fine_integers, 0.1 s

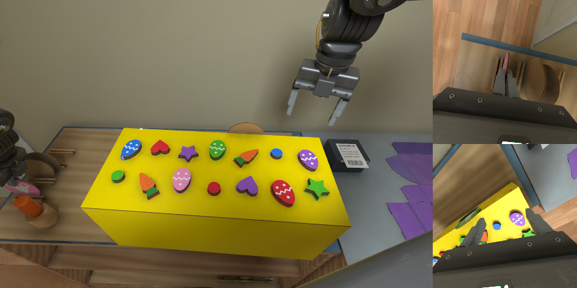R 437 -365 349, 0 0 -100, -67 -74 0, 86. L 677 468 104, 14 38 -91, 94 -34 0, 3. Base. Head -18 47. Camera 126 -25 672, 65 -21 -73, -31 -95 0
43651,-36454,34944,-29301,11309,-59,8603,67737,46772,10410,-23447,-16380,-5029,320,0,0,0,-3162,8171

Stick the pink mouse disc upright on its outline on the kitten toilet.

43772,-36285,34937,-29260,11294,-54,8604,67742,46753,10641,-23450,-16384,-5031,20,-7,0,-1,-3162,8171
